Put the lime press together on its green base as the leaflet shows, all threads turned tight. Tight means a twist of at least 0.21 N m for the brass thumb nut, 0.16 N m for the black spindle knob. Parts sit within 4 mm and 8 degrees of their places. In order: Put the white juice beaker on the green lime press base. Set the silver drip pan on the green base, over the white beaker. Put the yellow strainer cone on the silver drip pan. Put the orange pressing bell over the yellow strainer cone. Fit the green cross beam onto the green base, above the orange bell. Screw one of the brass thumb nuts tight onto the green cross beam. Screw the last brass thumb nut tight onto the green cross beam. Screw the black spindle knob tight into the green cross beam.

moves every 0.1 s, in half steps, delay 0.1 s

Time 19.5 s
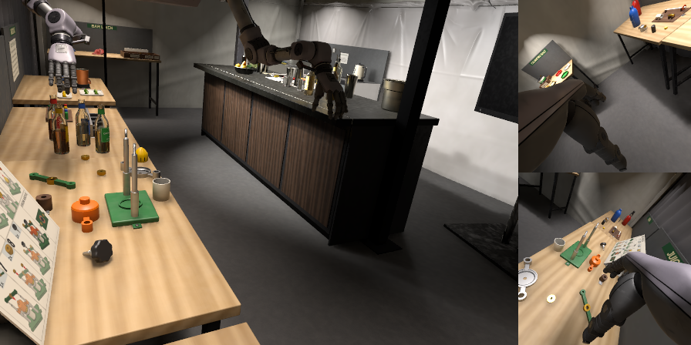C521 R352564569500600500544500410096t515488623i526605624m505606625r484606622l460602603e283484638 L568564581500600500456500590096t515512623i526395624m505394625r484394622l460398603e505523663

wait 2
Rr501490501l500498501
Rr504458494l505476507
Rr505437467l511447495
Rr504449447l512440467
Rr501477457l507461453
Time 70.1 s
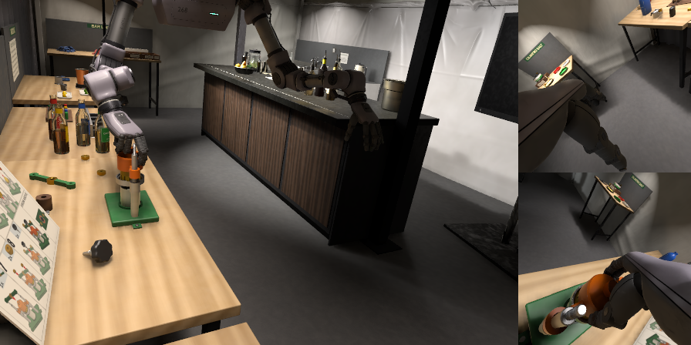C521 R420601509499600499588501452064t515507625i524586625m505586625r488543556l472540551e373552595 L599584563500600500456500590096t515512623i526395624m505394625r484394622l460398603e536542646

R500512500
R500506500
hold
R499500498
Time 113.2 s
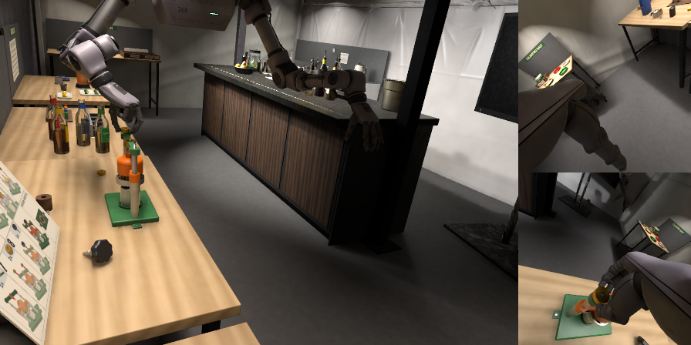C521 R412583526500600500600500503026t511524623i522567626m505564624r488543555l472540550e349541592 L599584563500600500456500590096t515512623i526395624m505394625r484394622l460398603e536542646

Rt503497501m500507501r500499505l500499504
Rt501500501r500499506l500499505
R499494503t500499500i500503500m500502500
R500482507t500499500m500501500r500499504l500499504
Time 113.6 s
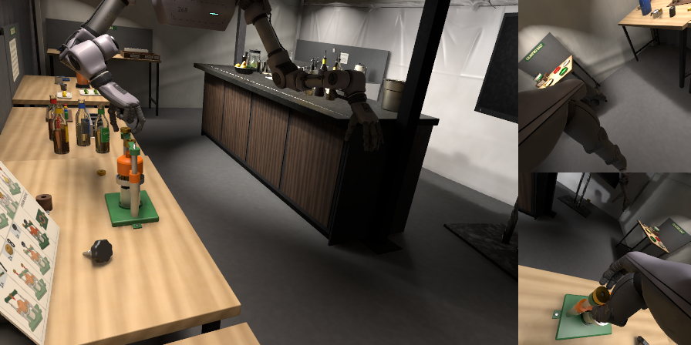C521 R412583526500600500600500503040t515519624i523573625m505574625r489541562l473538556e349541592 L599584563500600500456500590096t515512623i526395624m505394625r484394622l460398603e536542646

R502476522
R503478540
R496488560
R485504576
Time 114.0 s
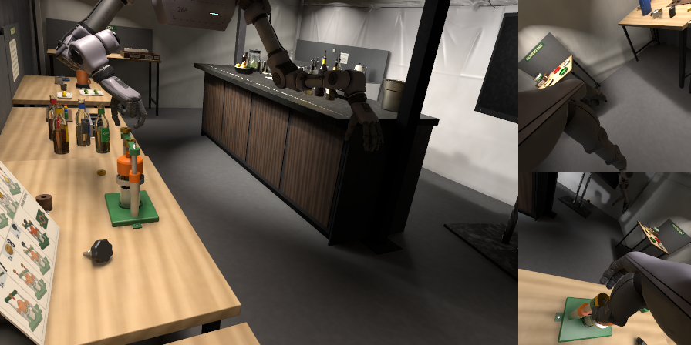C521 R412579530500600500600500503042t515518624i523576625m505575625r489540566l473537559e344539594 L599584563500600500456500590096t515512623i526395624m505394625r484394622l460398603e536542646

R469526577
R456546571
R448558561500508500500
R446566553499516498500
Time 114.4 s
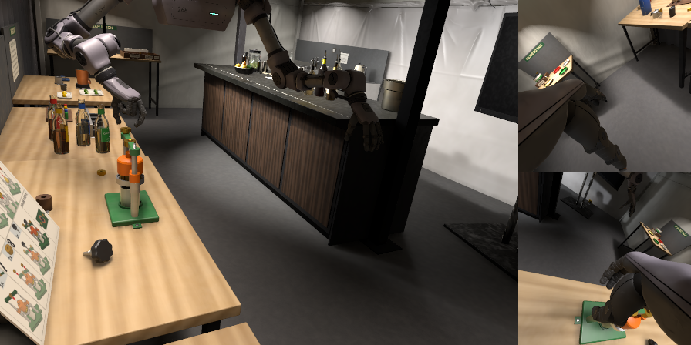C521 R406584546499600500600501503042t515518624i523576625m505575625r489540566l473537559e330529604 L599584563500600500456500590096t515512623i526395624m505394625r484394622l460398603e536542646

R443570548499520498500
R441572542500522500500
R442576539500524500500
R445576540500524500500
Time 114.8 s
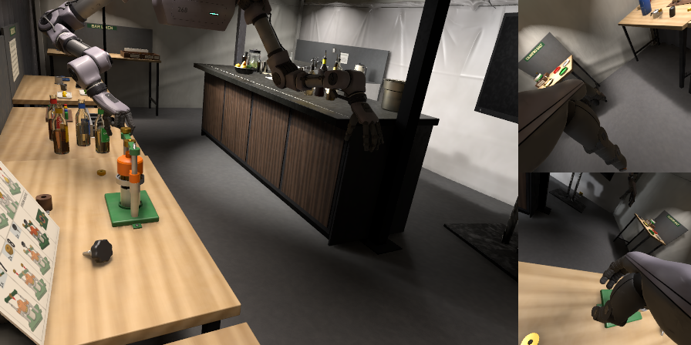C521 R394598557500600500599500489042t515518624i523576625m505575625r489540566l473537559e322520615 L599584563500600500456500590096t515512623i526395624m505394625r484394622l460398603e536542646

R446576539500518500500
R446576539
R450576537500504500500
R458574532
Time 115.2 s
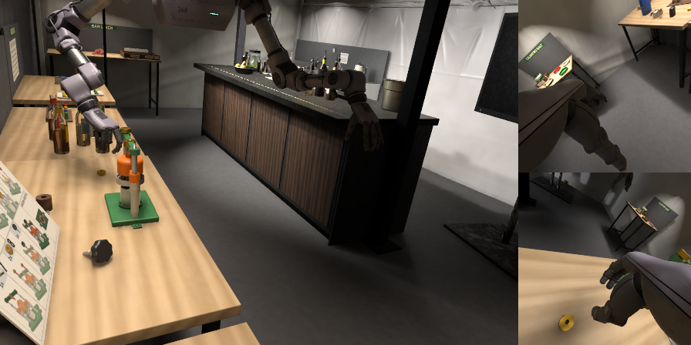C521 R382615565500600500597500476042t515518624i523576625m505575625r489540566l473537559e323520625 L599584563500600500456500590096t515512623i526395624m505394625r484394622l460398603e536542646

R470564525
R485548514
R493530504
R498512501
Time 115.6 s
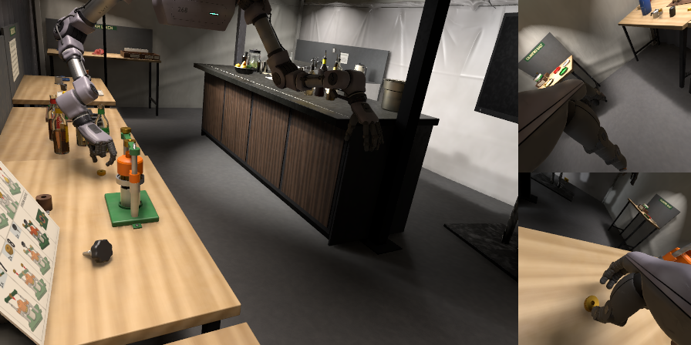C521 R375629571501600500597499475042t515518624i523576625m505575625r489540566l473537559e328525629 L599584563500600500456500590096t515512623i526395624m505394625r484394622l460398603e536542646

hold
R499500498
hold
R500500500
hold
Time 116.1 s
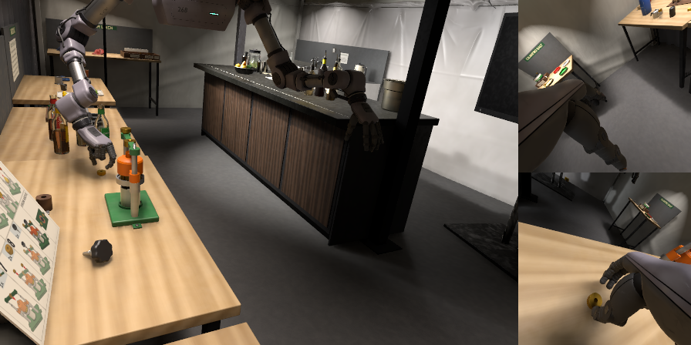C521 R375630571500600500597500475042t515518624i523576625m505575625r489540566l473537559e329527629 L599584563500600500456500590096t515512623i526395624m505394625r484394622l460398603e536542646

R499512498
R497528495500498500500
R499536494
R499532498
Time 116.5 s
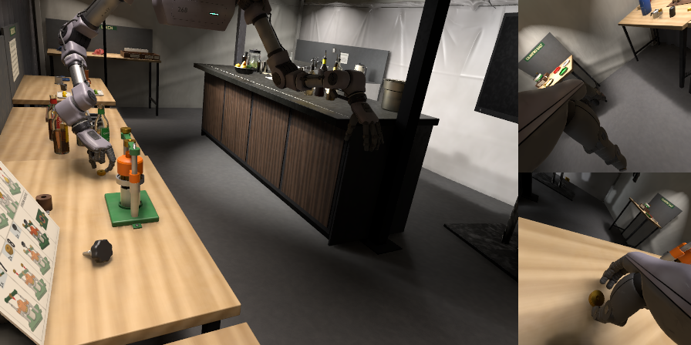C521 R374634570500600500597500476042t515518624i523576625m505575625r489540566l473537559e331529629 L599584563500600500456500590096t515512623i526395624m505394625r484394622l460398603e536542646

R500520500
R500510500
hold
hold
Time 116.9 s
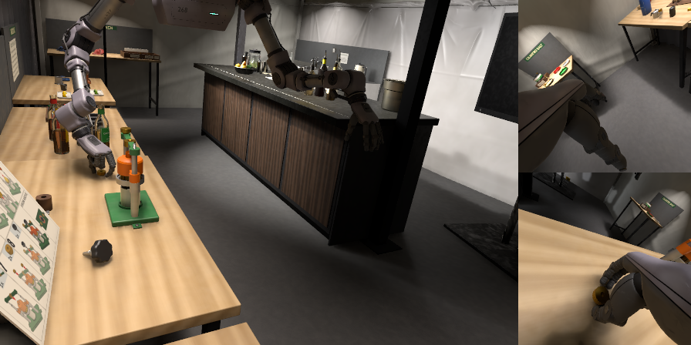C521 R374638570500600500597500476042t515518624i523576625m505575625r489540566l473537559e334533628 L599584563500600500456500590096t515512623i526395624m505394625r484394622l460398603e536542646

hold
Rt500504500i500497500m500496500
Rt500505500i500496500m500495500
Rt500505500i500496500m500495500
Rt500504500i500496500m500495500
Rt500504500i500496500m500495500
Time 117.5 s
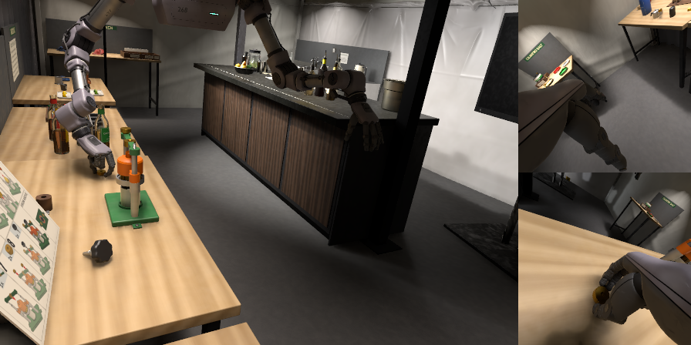C521 R374638570500600500597500476034t515522624i523572625m505571625r489540566l473537559e334533628 L599584563500600500456500590096t515512623i526395624m505394625r484394622l460398603e536542646

Ri500496500m500495500
Rt500504500i500496500m500495500
Rt500504500i500496500m500495500
Rt500499500i500496500m500499500
Rt500503499i500499500m500498499
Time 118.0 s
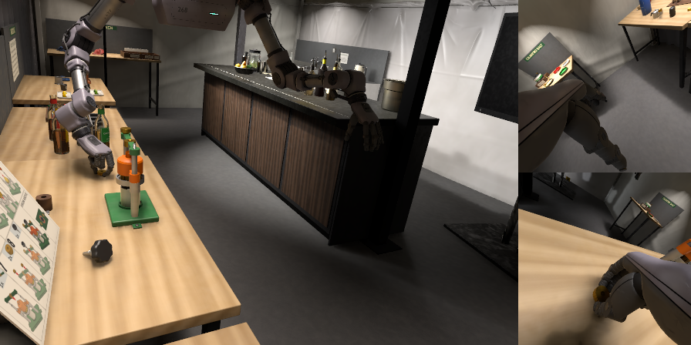C521 R374638570500600500597500476025t515526625i522567625m505564626r489540566l473537559e334533628 L599584563500600500456500590096t515512623i526395624m505394625r484394622l460398603e536542646

Rt501510498i500497499m500496498r500501498l500500498
Rt502516496i500495498m500494497r500500497
Rr500500497l500500497
Rt501514496i499493498m500493497r500500497
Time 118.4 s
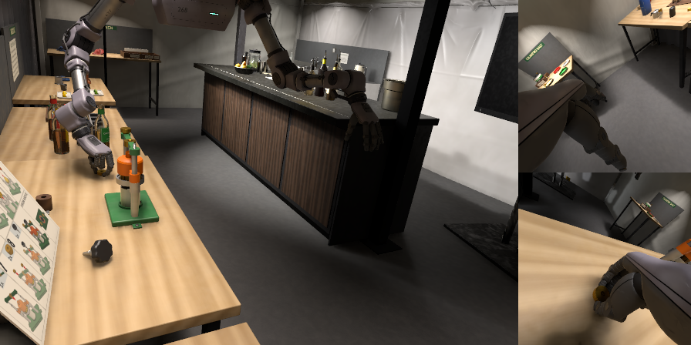C521 R374638570500600500597500476023t515527624i522566625m505563625r489540564l473538558e334533628 L599584563500600500456500590096t515512623i526395624m505394625r484394622l460398603e536542646

Rr500500497l500500498
Rl500500498
Rm500493498r500501497l500500498
R502494499
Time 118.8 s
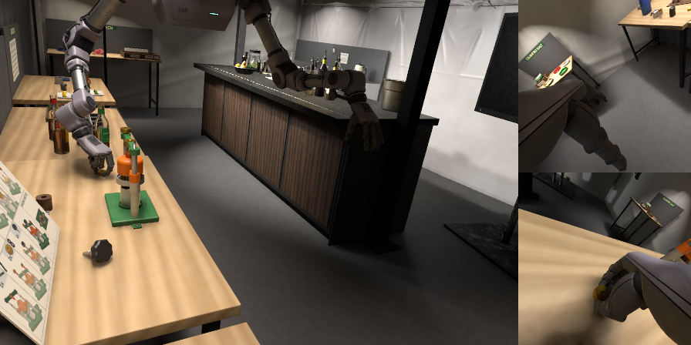C521 R374638570500600500597500476022t515528624i522567625m505563625r489540560l473538555e334533628 L599584563500600500456500590096t515512623i526395624m505394625r484394622l460398603e536542646

R501484495r500501497l500501498
R502470480
R506454459
R511444440t501513497r500501499l500501498
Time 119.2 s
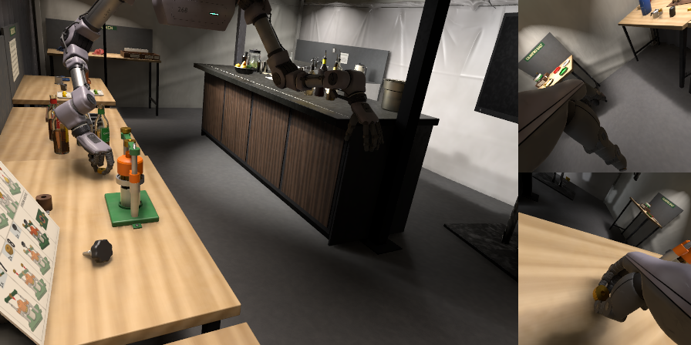C521 R375635568500600500597500476022t515528624i522567625m505563625r488541557l473538553e332531627 L599584563500600500456500590096t515512623i526395624m505394625r484394622l460398603e536542646

R514438426
R515434419
R516434418
R517434420
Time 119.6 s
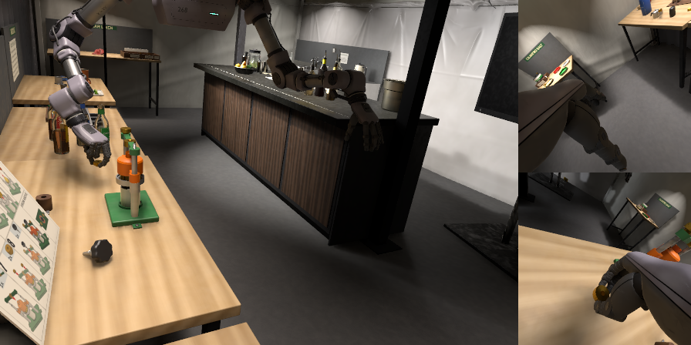C521 R378622554500600500597500476022t515528624i522566625m505563625r488542556l472539551e327527617 L599584563500600500456500590096t515512623i526395624m505394625r484394622l460398603e536542646

R520436420
R523436421
R526432422
R529432427
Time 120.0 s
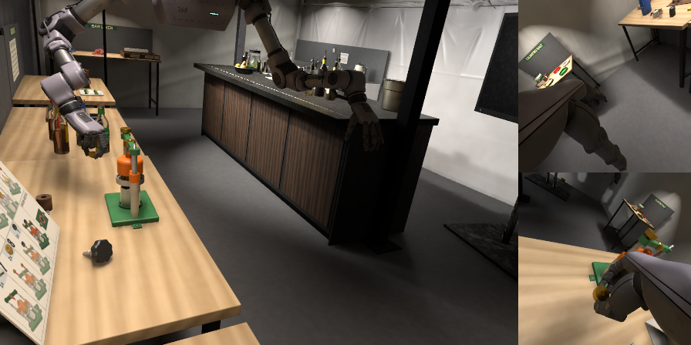C521 R382608536500600500597500476022t515528624i522566625m505563625r488542556l472539551e326524605 L599584563500600500456500590096t515512623i526395624m505394625r484394622l460398603e536542646

R531432428
R536434432
R543432435
R551432437
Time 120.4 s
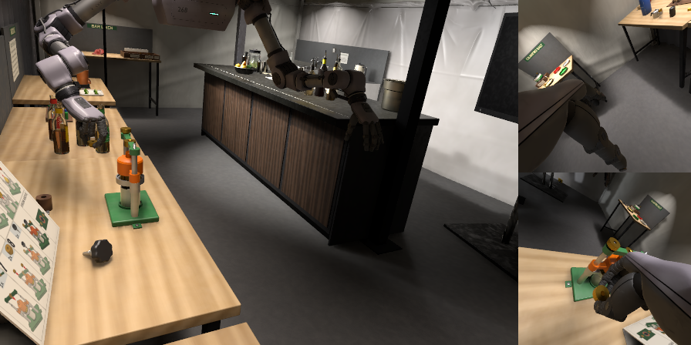C521 R388593521500600500597500476022t515528624i522566625m505563625r488542556l472539551e329525594 L599584563500600500456500590096t515512623i526395624m505394625r484394622l460398603e536542646

R557434440
R565442445
R572452445
R579464448
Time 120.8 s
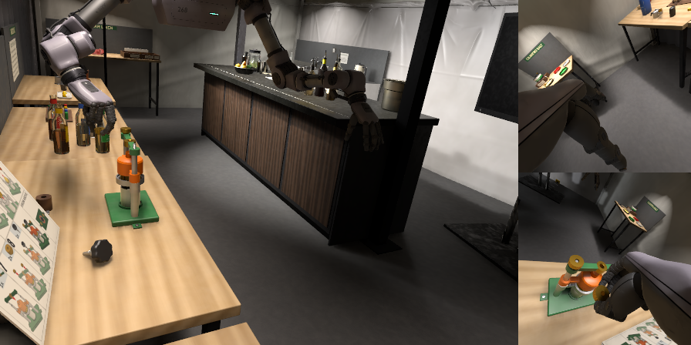C521 R400579508500600500597500476022t515528624i522566625m505563625r488542556l472539551e341533584 L599584563500600500456500590096t515512623i526395624m505394625r484394622l460398603e536542646

R586476449
R583490452
R581500456
R562506468
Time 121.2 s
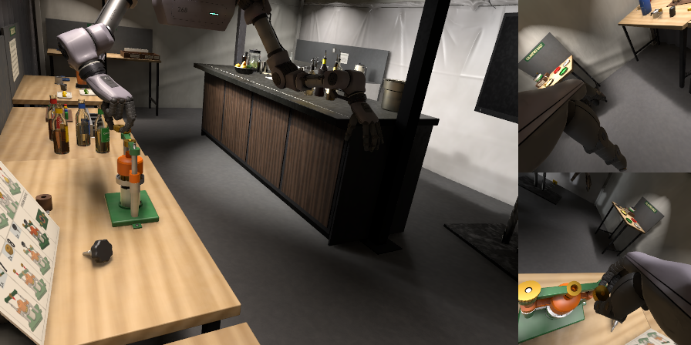C521 R418574497501600500597499476022t515528624i522566625m505563625r488542556l472539551e367542574 L599584563500600500456500590096t515512623i526395624m505394625r484394622l460398603e536542646

R539510479
R520512490
R507512496
R502510499
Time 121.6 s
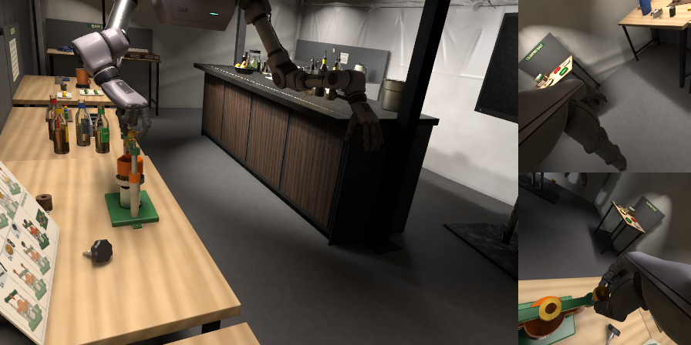C521 R428576492500600501597500476022t515528624i522566625m505563625r488542556l472539551e381543570 L599584563500600500456500590096t515512623i526395624m505394625r484394622l460398603e536542646

hold
R500502500
hold
hold
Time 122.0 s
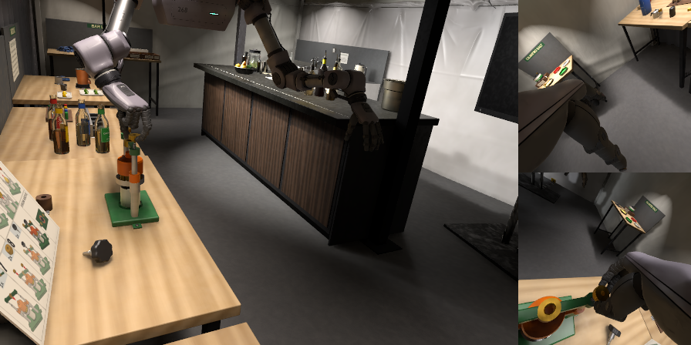C521 R428577492500600500597500476022t515528624i522566625m505563625r488542556l472539551e382543570 L599584563500600500456500590096t515512623i526395624m505394625r484394622l460398603e536542646

R500500500
R498504501498500501500
R498510501
R499510503
R500508500499500498500
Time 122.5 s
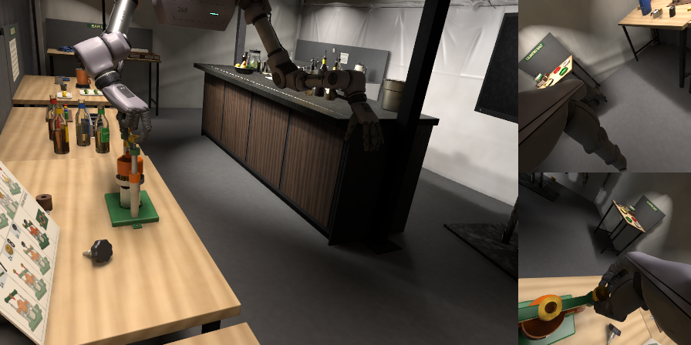C521 R428578492500600499597500476022t515528624i522566625m505563625r488542556l472539551e382544571 L599584563500600500456500590096t515512623i526395624m505394625r484394622l460398603e536542646

R500508500
R500508500
R500508500
R500508500
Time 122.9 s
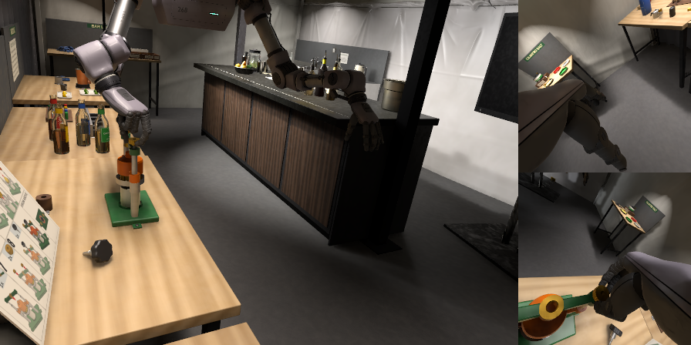C521 R428580492501600499597499476022t515528624i522566625m505563625r488542556l472539551e382544572 L599584563500600500456500590096t515512623i526395624m505394625r484394622l460398603e536542646

R500508500
hold
R500502500
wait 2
R500500500t502510498i500494499m500495498l500501500
Rt501503499i500498499m500498499
R502500499t500499500i500501500m500501500l500499500
R504500500l500499500
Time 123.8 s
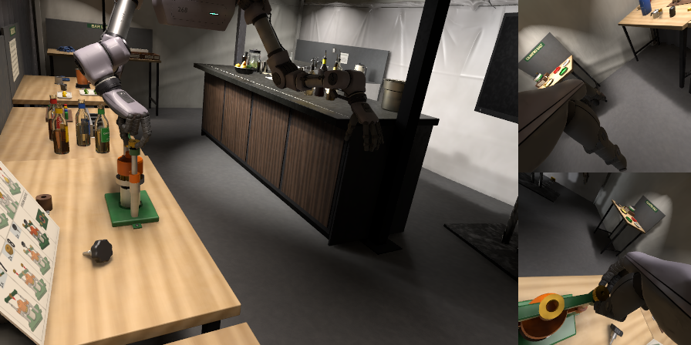C521 R428582492501600499597499476023t515527624i522566625m505563625r488542556l472540551e382544572 L599584563500600500456500590096t515512623i526395624m505394625r484394622l460398603e536542646

R506500499501500502500i500501500m500501500
R509498499t500500499i500502500m500501500
R512498497t500498500i500504500m500503500
R515500498t500496499i501507500m500509500r500499503l500499502
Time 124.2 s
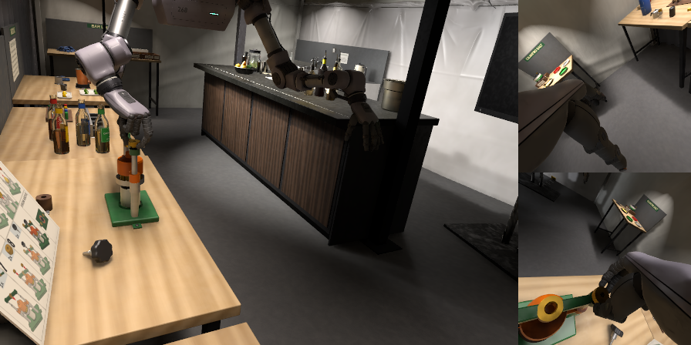C521 R429582492500600499597500476028t514523625i522568625m505565625r488542556l473539551e383544571 L599584563500600500456500590096t515512623i526395624m505394625r484394622l460398603e536542646

R515500498t501495500i501508500m500511500r500499505l500499505
R516500500t501497499r500498506l500500506
R518500510t501500500i500502500r500499506l500499505
R523500519r500499505l500500503
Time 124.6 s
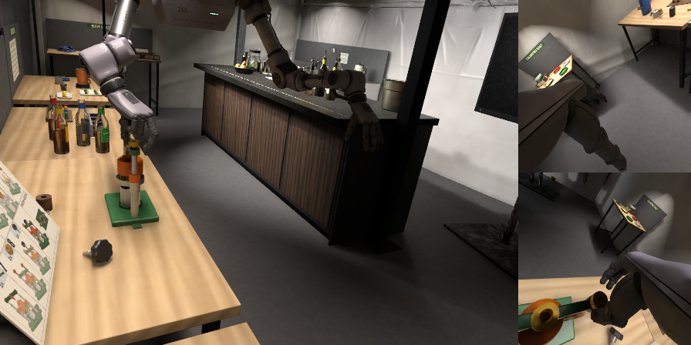C521 R432582491500600499597500476048t514513624i523576625m505575625r489541561l473538556e386544571 L599584563500600500456500590096t515512623i526395624m505394625r484394622l460398603e536542646

R528500516t502506500l500499502
R534500506502500499500t503510500
R531498489t502513500l500500501
R525498476t499515499
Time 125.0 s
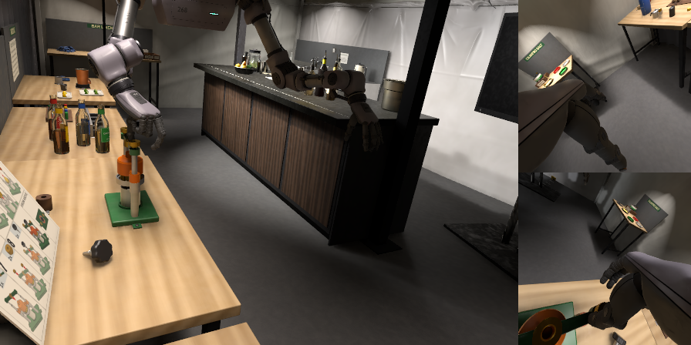C521 R436582494499600500597501476054t517508624i523576625m505576625r489540566l473537559e390546573 L599584563500600500456500590096t515512623i526395624m505394625r484394622l460398603e536542646

R510496466t496514499
R496496463t495511499
R481500467t493503500
R472502480t493498500
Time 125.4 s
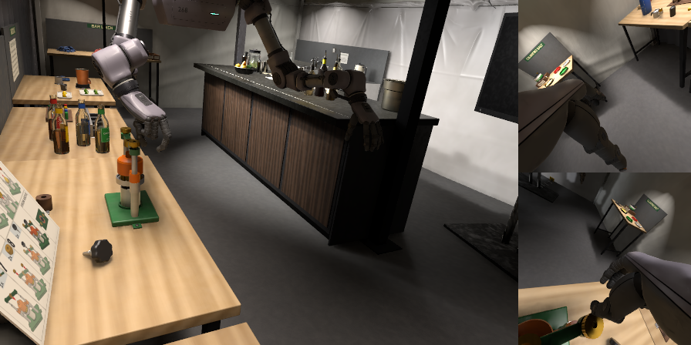C521 R440582490500600500597500476037t521525624i523576625m505576625r489540566l473538559e394543569 L599584563500600500456500590096t515512623i526395624m505394625r484394622l460398603e536542646

R468502498t494494500
R469502511t495491501
R477504523t498489501
R489504532t501488502
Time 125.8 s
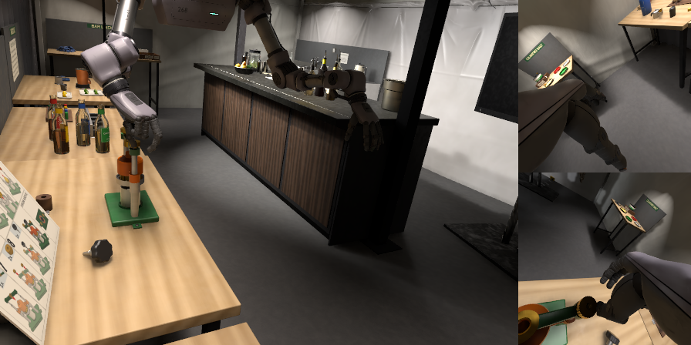C521 R434581487500600500597500476034t511527623i523576625m505576625r489540566l473538559e390542567 L599584563500600500456500590096t515512623i526395624m505394625r484394622l460398603e536542646

R503504536t503490501
R516504535t506495501
R527504521t509501501
R535502507t510506501
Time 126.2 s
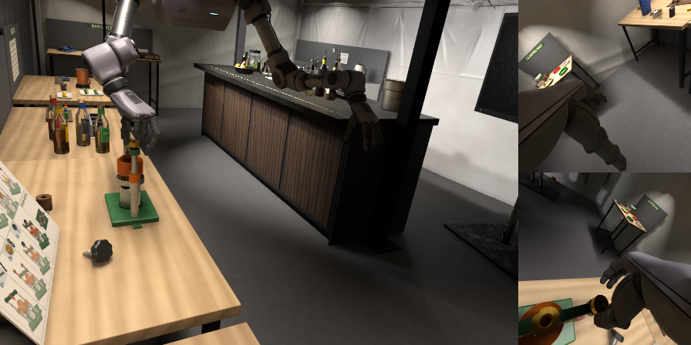C521 R432582492499600500597500477051t507511624i523576625m505576625r489540566l473538559e387545572 L599584563500600500456500590096t515512623i526395624m505394625r484394622l460398603e536542646

R532500490t508511500
R526498477t504514500
R513498467t499516499
R499496463t495514499
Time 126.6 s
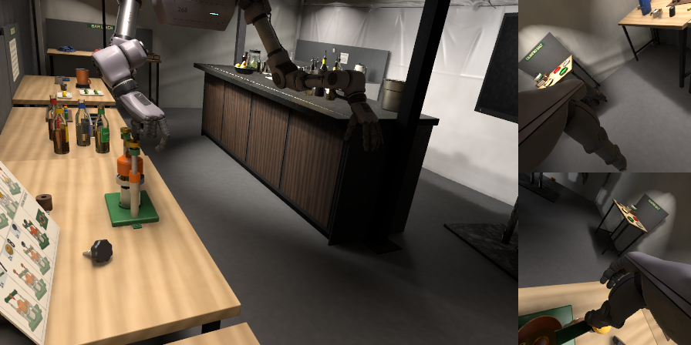C521 R439582493500600501597501476051t523510625i523576625m505576625r489540566l473538559e393545572 L599584564500600500456500590096t515512623i526395624m505394625r484394622l460398603e536542646

R484496465t489513499
R472498473t488505500
R466502494t492497501
R468504512t494492501
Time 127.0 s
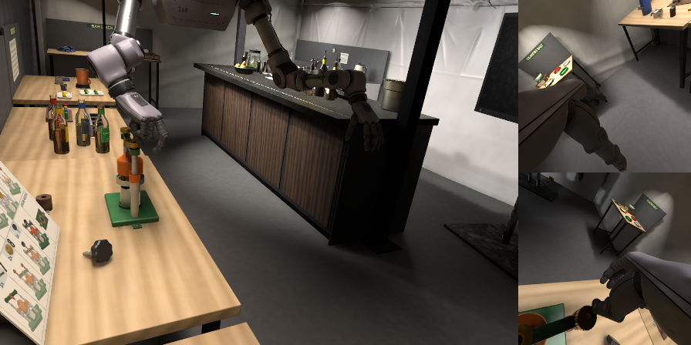C521 R437582486500600500597500476032t518529623i523576625m505576625r489540566l473538559e393542567 L599584563500600500456500590096t515512623i526395624m505394625r484394622l460398603e536542646

R477504523t497488502
R485504533t500485502
R499506538t502484502
R514506538t509488501
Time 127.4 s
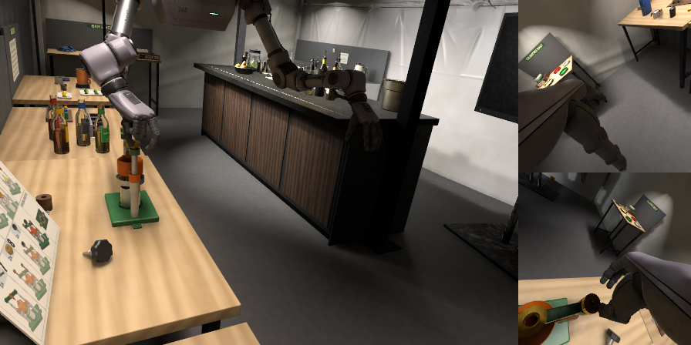C521 R433581489500600499597500476038t506523623i523576625m505576625r489540566l473538559e388544570 L599584562500600500456500590096t515512623i526395624m505394625r484394622l460398603e536542646

R529504525
R535500507t510504501
R531500489t507509500
R524500478t504513500
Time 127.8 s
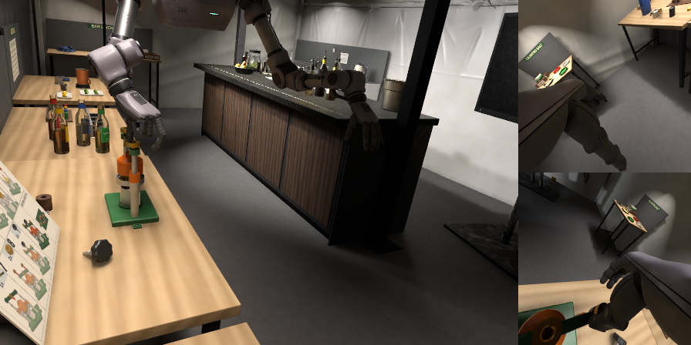C521 R436582494499600500597501476057t515504624i523576625m505576625r489540566l473538559e390546573 L599584563500600500456500590096t515512623i526395624m505394625r484394622l460398603e536542646

R513498467t499516500
R499496463497500499500t497516500
R484496465t492515500
R474496469t487512499
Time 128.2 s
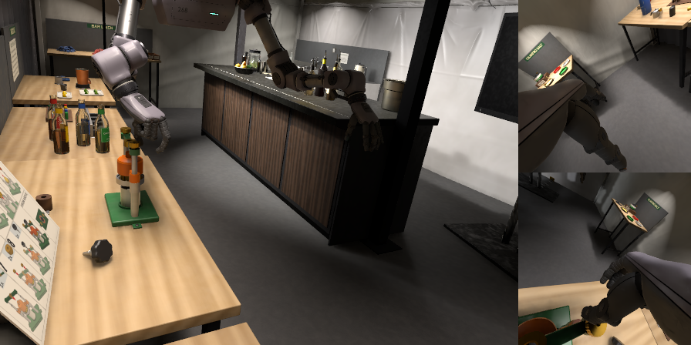C521 R439583491500600501597501475048t531513624i523576625m505576625r489540566l473538559e394544569 L599584564500600500456500590096t515512623i526395624m505394625r484394622l460398603e536542646

R466498486t487501500
R466504509t489493501
R475506524t490488501
R482506532t494483502
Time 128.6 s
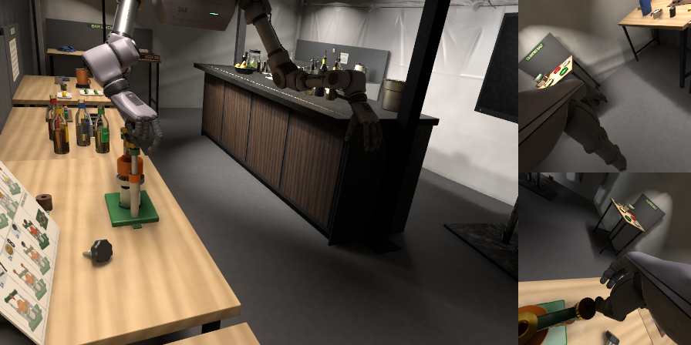C521 R435582487500600499597500476027t515534621i523576625m505576625r489540566l473538559e390543568 L599584563500600500456500590096t515512623i526395624m505394625r484394622l460398603e536542646

R488508526t498480503
R492508519t502479503
Rt506484502
Rt507492501
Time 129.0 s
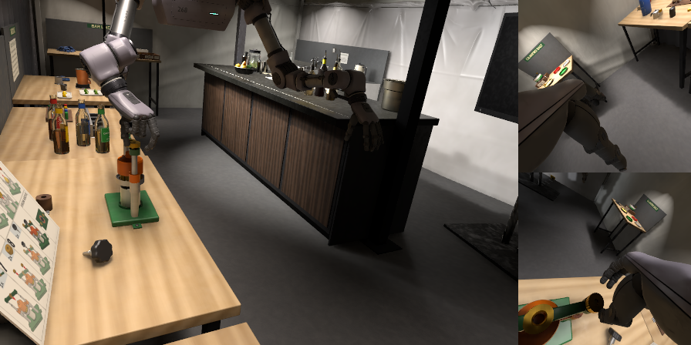C521 R432582490500600499597500476045t504516623i523576625m505576625r489540566l473538559e387544571 L599584563500600500456500590096t515512623i526395624m505394625r484394622l460398603e536542646

Rt509497501
Rt507504501
R500500500t504508500
R501500497t501508500
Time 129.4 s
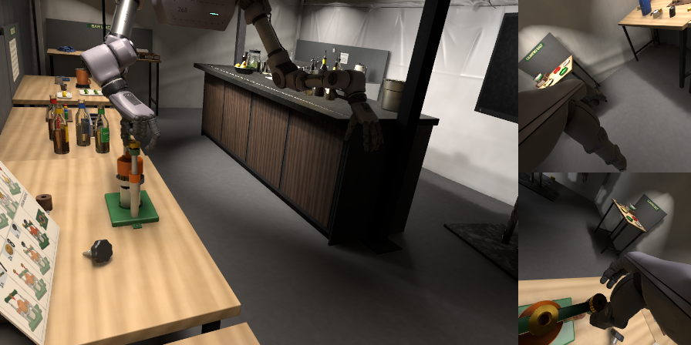C521 R432582491500600500597500476052t514509625i523576625m505576625r489540566l473538559e387544571 L599584563500600500456500590096t515512623i526395624m505394625r484394622l460398603e536542646

Rt500509500
Rt500509499
Rt500510499
Rt500511499
R509498504t500511499
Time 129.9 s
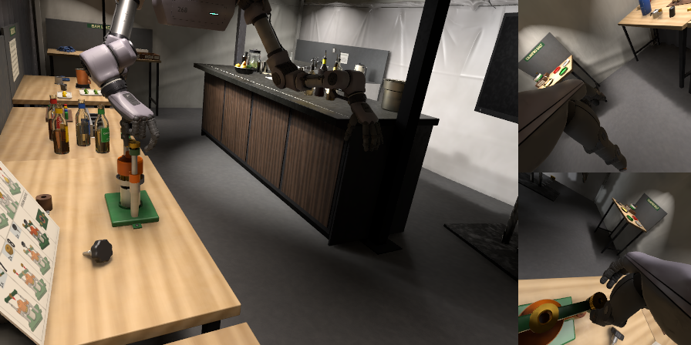C521 R432582491499600500597501476049t515513625i523576625m505576625r489540566l473538559e387544571 L599584563500600500456500590096t515512623i526395624m505394625r484394622l460398603e536542646

R518498515t500512499
R527500519
R535500512t502514499
R537498496t502517498
